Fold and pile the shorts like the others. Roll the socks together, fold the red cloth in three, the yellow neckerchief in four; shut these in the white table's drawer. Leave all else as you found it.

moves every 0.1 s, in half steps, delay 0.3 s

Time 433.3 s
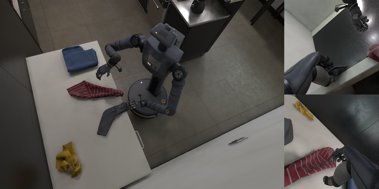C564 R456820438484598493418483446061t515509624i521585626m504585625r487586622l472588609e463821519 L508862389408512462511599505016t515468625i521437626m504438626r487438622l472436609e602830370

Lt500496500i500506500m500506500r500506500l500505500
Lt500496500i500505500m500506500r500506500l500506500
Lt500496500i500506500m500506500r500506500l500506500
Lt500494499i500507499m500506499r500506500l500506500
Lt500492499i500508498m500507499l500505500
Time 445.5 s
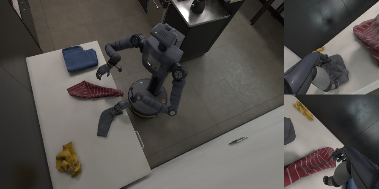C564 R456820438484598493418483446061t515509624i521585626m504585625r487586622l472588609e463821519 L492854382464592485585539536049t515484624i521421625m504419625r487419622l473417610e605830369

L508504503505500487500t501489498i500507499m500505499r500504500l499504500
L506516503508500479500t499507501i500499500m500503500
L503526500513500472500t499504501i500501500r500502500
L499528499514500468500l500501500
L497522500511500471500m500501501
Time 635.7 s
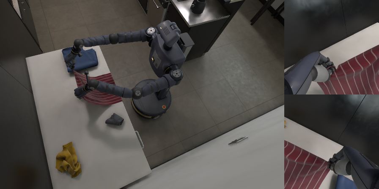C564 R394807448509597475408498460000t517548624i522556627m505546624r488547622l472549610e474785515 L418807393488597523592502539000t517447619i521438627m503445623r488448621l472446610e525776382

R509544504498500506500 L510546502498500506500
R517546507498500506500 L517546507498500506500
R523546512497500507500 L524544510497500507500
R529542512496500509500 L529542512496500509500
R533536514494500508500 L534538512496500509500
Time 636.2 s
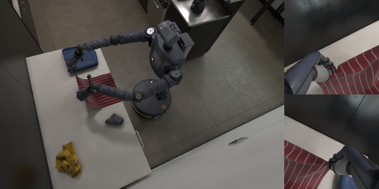C564 R395821449504596474408493461000t517548624i522556627m505546624r488547622l472549610e476796521 L419821393483596521592507539000t517447619i521438627m503445623r488448621l472446610e529785376

R535532515494500508500 L535532515496500509500
R539528516496500509500 L539528516496500509500
R541526517495500511500 L542524518496500509500
R544522519495500511500 L544522519495500511500e536524472
R545522521495500511500 L544522519495500511500
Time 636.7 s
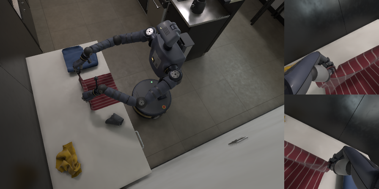C564 R403831452496595470409484461000t517548624i522556627m505546624r488547622l472549610e482808534 L427831397475595518591517539000t517447619i521438627m503445623r488448621l472446610e538795368

R543522520495500513500 L544522519495500511500
R542526518493500512500 L542526518495500511500
R541530517493500512500 L541528517495500513500
R539532516495500513500 L541530517495500513500
R537532516495500513500 L539534516495500513500
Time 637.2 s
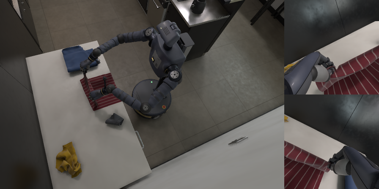C564 R414837457485593466412472462000t517548624i522556627m505546624r488547622l472549610e491816547 L438837401465593513588528538000t516447619i521438627m503445623r488448621l472446610e547802362

R535534515495500511500 L535534515495500513500e529532497
R531538513495500511500 L531538513495500511500
R528538512495500511500 L526538511495500511500
R522538509496500509500 L522538509496500509500
R515532506497500507500 L517532507497500507500
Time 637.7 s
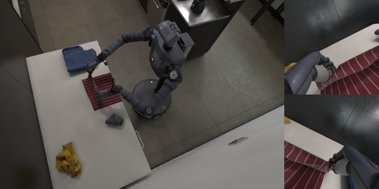C564 R424846461475589461416460464000t517548624i522556627m505546624r488547622l472549610e502824555 L447846405454588509584540536000t516447619i521438627m503445623r488448621l472446610e556812361

R509526504498498506500 L509526504
R506518502 L506520502498500504500
R504510502499500502500 L504510502
hold
hold
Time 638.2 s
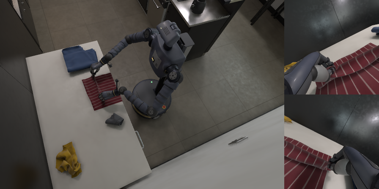C564 R428854463469586459419454465000t517548624i522556627m505546624r488547622l472549610e508829557 L452854407449586506582546535000t516447619i521438627m503445623r488448621l472446610e560818363

R500500500
hold
R504502502498500504500 L502502501498500504500
R507502503496500509500 L506502502497500507500
R511504505492500514500 L511504505495500513500
R511504505490500518500 L513506505492500518500e519520506
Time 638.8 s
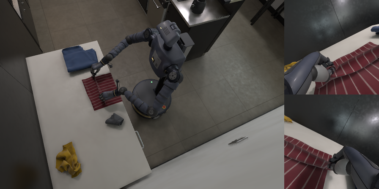C564 R428855463468585459419453465000t517548624i522556627m505546624r488547622l472549610e509830557 L452855407448585506581547535000t516447619i521438627m503445623r488448621l472446610e561819363

R515510506490500524500 L517510505490500524500e525526508
R518510508488500528500 L519510506488500528500
R518510508490500524500 L518510508489500526500
R515508506491500520500 L514508508491500520500
R509506504493500517500 L509506504494500515500
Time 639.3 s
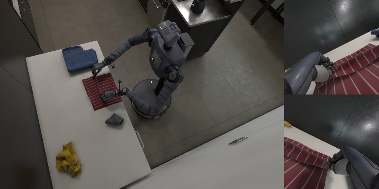C564 R430856464457577453427440468000t517548624i522556627m505546624r488547622l472549610e519837556 L454856408437577501574560532000t516447619i521438627m503445623r488448621l472446610e565824364

R507506503495500511500 L506504502495500511500
R504502502498502506500 L504502502497500507500
hold
R500500500499500502500
R500500500
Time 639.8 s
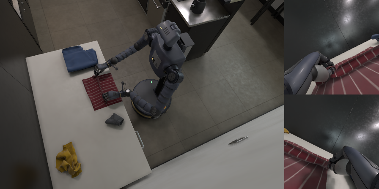C564 R433857465445565448438426473000t517548624i522556627m505546624r488547622l472549610e533845551 L457858410424565496562574527000t516447619i521438627m503445623r488448621l472446610e571830367

hold
hold
hold
hold
hold
Rt504535478i497473487m500492495l500501500 Lt504477485i498527488m501507497
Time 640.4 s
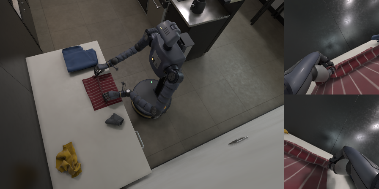C564 R434858465444564448439425474000t517548624i522556627m505546624r488547622l472549610e535846549 L457858410424564496561575526000t516447619i521438627m503445623r488448621l472446610e571830368

Rt501518490i498484493m500500498r500504500l500504500 Lt501492495i499519493m501503499r500498500l500498500
Rt499496499i499497497m499508500r500508500l499512501 Lt499512503i499506497m501497501r500493500l500494500
Rt497486501i499506500m498513501r500512501l500512500 Lt498519505i498502499m500496502r500493500
R502498501499500502500t497485501i499501498m499513502r500508500 L502498501499500502500t498523506i498499499m500492502r500492500l500492500
Rt497481502i498503498m499517503r500508500l501505499 Lt499519503
R504498502498500504500i499503499r500506499l501505499 L504498502499500502500t500509501i500495500m500494500r500494500l500493500
R504498502t500494500i500505500m500505500r500506500l500505500 L504498502498500504500t500502500m500497500
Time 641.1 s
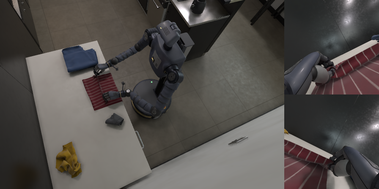C564 R434858465444564448439425474000t517546622i522559627m505549623r488555622l471558610e534846549 L457858410424564496561575526000t516456621i521441626m504443624r488442621l472441609e571830368

R507498503498500504500t501497500i500506501m500503500r500506500l500506500 L509498504498500506500t500501500i500495500m500496500r500496500l500495500
R517494507497500507500i500504500m500501500r500504500 L517494507497500507500
R531490513495500511500t500497500i500505500m500503500r500504500l500505500 L529490512496500509500t500503500i500496500m500496500r500496500l500496500
R548486520493500512500 L546486519495500513500e525508497
R555486523494500515500t500496500i500504500m500504500r500504500l500504500 L557486524494500515500t500504500i500496500m500496500r500496500l500496500e529508497
